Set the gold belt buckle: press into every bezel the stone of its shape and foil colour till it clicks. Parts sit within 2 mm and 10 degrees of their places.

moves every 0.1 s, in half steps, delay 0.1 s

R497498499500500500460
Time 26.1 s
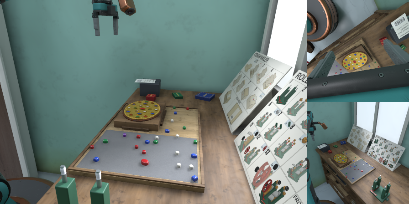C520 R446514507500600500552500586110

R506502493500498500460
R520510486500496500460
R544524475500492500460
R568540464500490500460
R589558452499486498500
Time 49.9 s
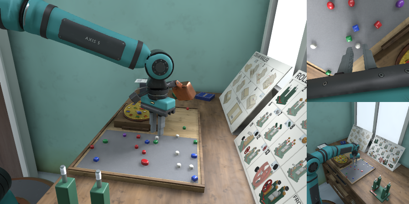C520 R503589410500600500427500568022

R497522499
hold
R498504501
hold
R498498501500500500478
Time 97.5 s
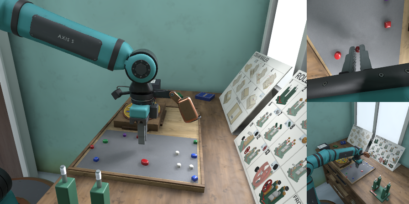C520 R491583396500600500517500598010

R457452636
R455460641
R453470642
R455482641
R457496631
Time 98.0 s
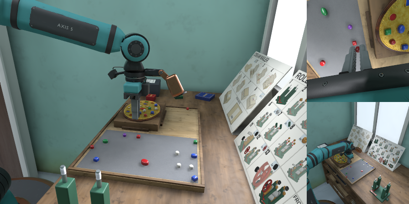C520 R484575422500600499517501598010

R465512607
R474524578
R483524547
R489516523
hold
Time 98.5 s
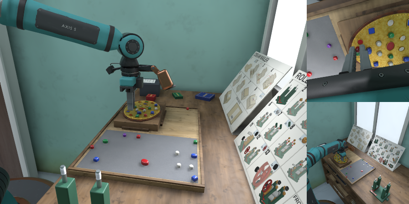C520 R479578439500600500517500598010

hold
hold
hold
R497508499
R497518499
R497524499
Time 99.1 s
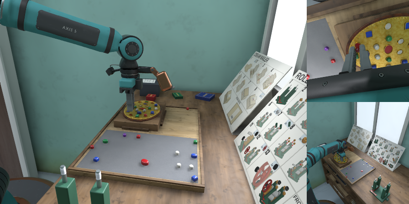C520 R478579439500600500517500598010

R497524499
R497524499
R497524499
hold
R498514501
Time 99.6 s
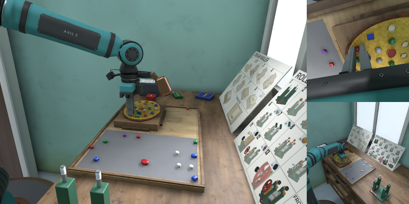C520 R478583439500600500517500598010

hold
hold
R497506499
R497498499500500500510
R497496499500500500507
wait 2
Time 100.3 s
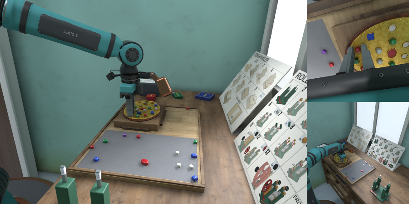C520 R479583439500600500517500598017

R497492499
R497482499
R496468495
R484458474
R470454447
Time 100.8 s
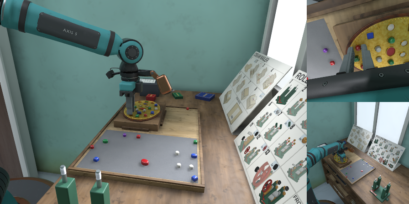C520 R478580439500600500517500598017

R451464416
R438476393
R431494379
R429504373
R427516374
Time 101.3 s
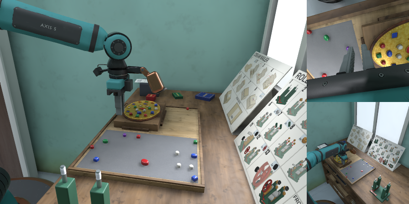C520 R468576420500600501517499598017

R427524374
R432536380
R437544389
R451550414
R464550439
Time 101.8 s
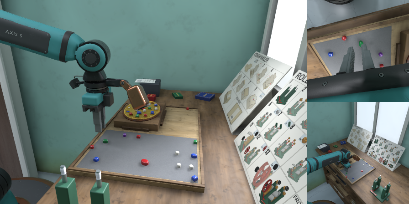C520 R456583399500600501518499598017

R478538465
hold
hold
hold
hold
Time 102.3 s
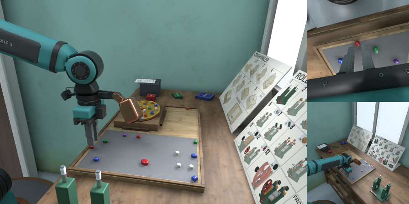C520 R454588395500600500517500598017

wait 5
R499512503
R499526503
R499530503
R498524501
R498514501
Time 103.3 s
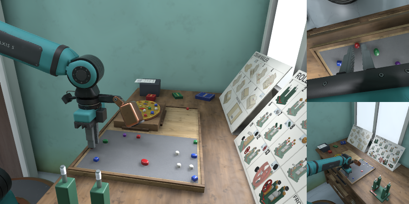C520 R454591395500600500517500598017

hold
hold
R498498501500500500483
hold
hold
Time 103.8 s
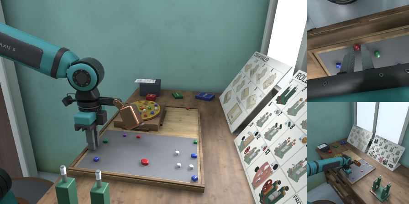C520 R454592395500600500517500598010

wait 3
R498474501
R500452506
R513442534500496500500
R526450569500494500500
R543462608500488500500
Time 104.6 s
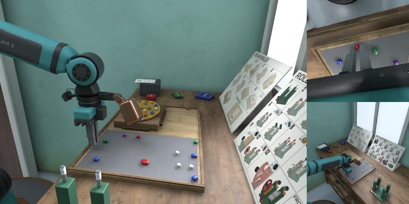C520 R454586397500600500517500599010

R550472633500486500500
R556476648502482499500
R558480654502482499500
R559482657502480499500
R559482657502480499500
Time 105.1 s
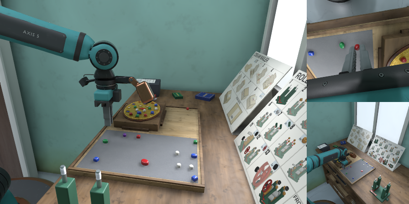C520 R464582421500600499507501600010

R559484657502478499500
R559484657502478499500
R559486657502478499500
R559488657503478501500
R557492652503480501500
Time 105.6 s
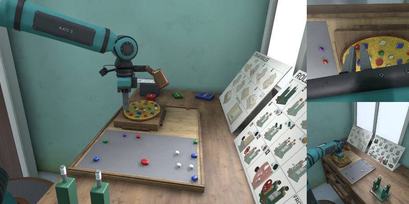C520 R476579450500600499493501600010

R553494642503482501500
R546498622502484499500
R536502595502486499500
R521502562
hold
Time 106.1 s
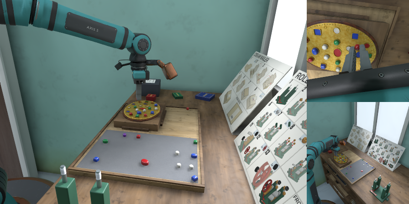C520 R485578473500600500482500598010

hold
hold
hold
hold
R500508500
R500518500
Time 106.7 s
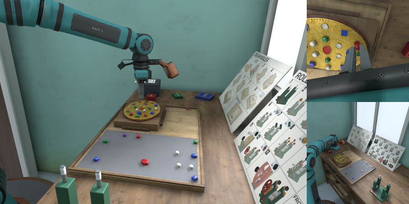C520 R486579476500600500481500598010

R500524500
R497522499
R497522499
R497524499
hold
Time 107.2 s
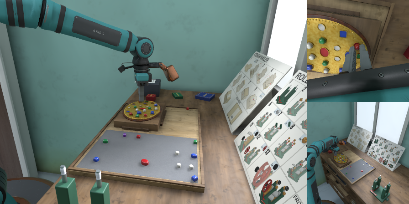C520 R487583476500600500481500598010

hold
hold
hold
R498506501
R500500500500500500510
R500498500500500500507
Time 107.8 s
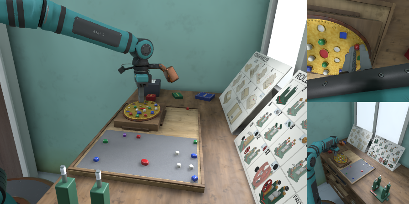C520 R486583476500600500481500598010

hold
hold
R497496499
R497482499
R502468499
R528456500499498498500
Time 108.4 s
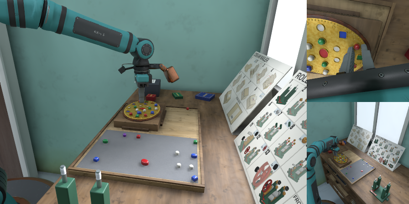C520 R487583476499600500481500598017

R561454503499494498500
R598464506499492498500
R626478506500488500500
R641492507500486500500
R648504506500484500500
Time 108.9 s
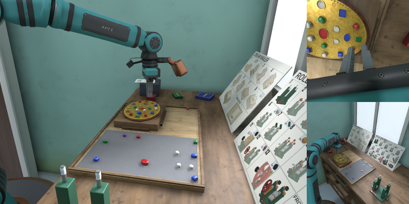C520 R501576477500600500477500597017

R650514506500484500500
R648522506500482500500
R641532507499484498500
R628542505501484497500
R600548505501488497500
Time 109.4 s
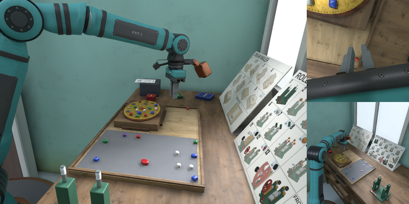C520 R529580478499600500466500594017

R571548501501490497500
R541536502
R520520501499496498500
R506508500500498500500
hold
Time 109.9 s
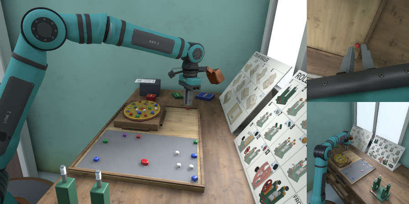C520 R540588478500600500461500592017

R497498499
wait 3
R496496500
R496494500
hold
hold
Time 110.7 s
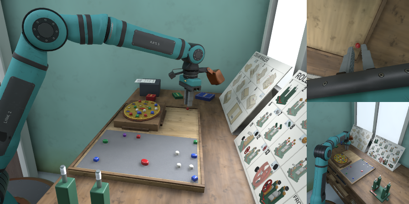C520 R540588478500600500461500592017

R497496499
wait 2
R497510499
R497522499
R497528499
R497522499
hold
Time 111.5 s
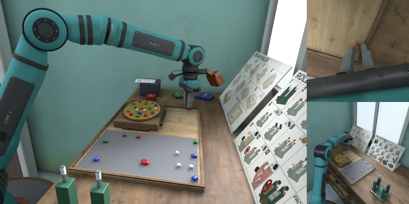C520 R540591478500600500461500592017

hold
hold
R498498501500500500483
hold
hold
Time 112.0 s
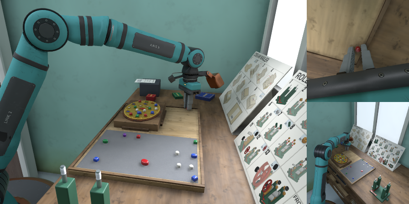C520 R540592478500600500461500592010

hold
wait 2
R497482499
R493466498
R473444495499494498500
R446430493499486498500
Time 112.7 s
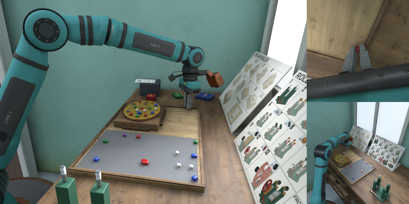C520 R540589478500600500461500592010

R412424488500476500500
R385428483500470500500
R367438482500464500500
R356448480500460500500
R356464480500460500500
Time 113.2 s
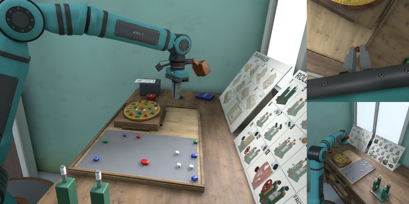C520 R520577476501600500444501583010

R360482480501460502500
R387506485501466502500
R417522489501472502500
R450524493
hold
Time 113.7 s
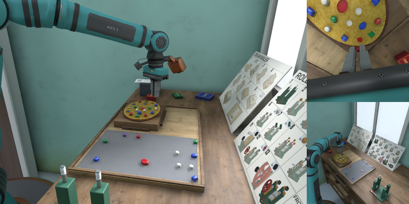C520 R500577473500600500428500569010

hold
hold
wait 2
R497508499
R497518499
R497524499
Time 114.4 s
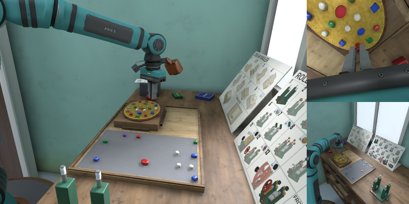C520 R499579473500600500427500568010

R497522499
R497522499
R497522499
R497518499
hold
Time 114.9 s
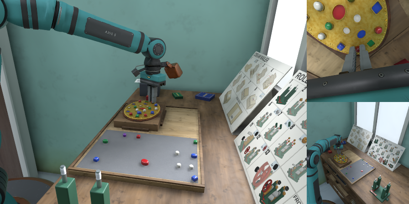C520 R499583473500600500427500568010

hold
hold
R497504499
R497498499498500501510
R497496499498500501507
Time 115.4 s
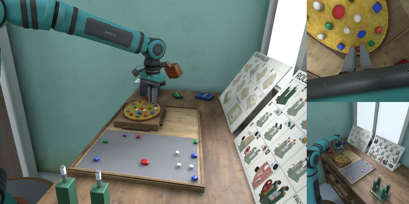C520 R499583473500600500427500568014

R497488499
R496476500
R500464494
R513456472502496499500
R529456442502490499500
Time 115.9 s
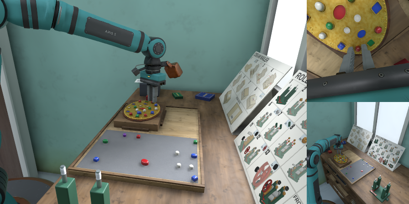C520 R499580473500600500427500568017

R547466410500484500500
R560476386500480500500
R565486373500476500500
R569494365500474500500
R568502363499472498500
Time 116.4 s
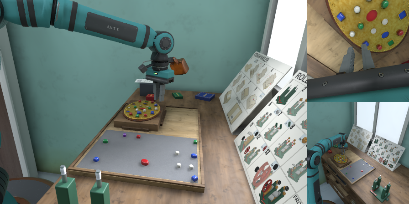C520 R509575455500600500420499560017

R570506363499472498500
R571510364497472499500
R571514364497472499500
R571518364497470499500
R569524365500470500500
